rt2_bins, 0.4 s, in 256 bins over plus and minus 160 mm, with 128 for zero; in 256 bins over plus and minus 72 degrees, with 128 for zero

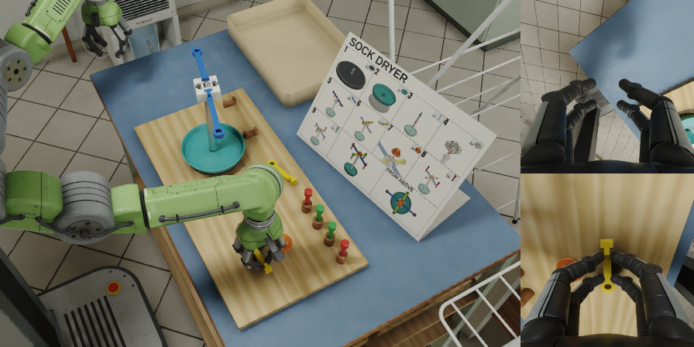R 466 -294 40, 0 0 -100, -100 -2 0, 7, tips 18 -11 146, 18 12 147, -18 12 146, -18 -11 146. L 383 374 152, 0 0 -100, 82 -58 0, 31, tips 19 24 147, 18 -24 147, -18 -24 147, -18 24 147. Base. Camera 190 -810 1108, 29 53 -80, 88 -47 0

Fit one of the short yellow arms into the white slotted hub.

0 146 154 180 127 128 110 255 128 128 128 128 128 128 128 128 128 128 128 128 128 128 128 128 128 128 192 128 128 128 128 128 128 128 128 128 128 128 128 128 128 128
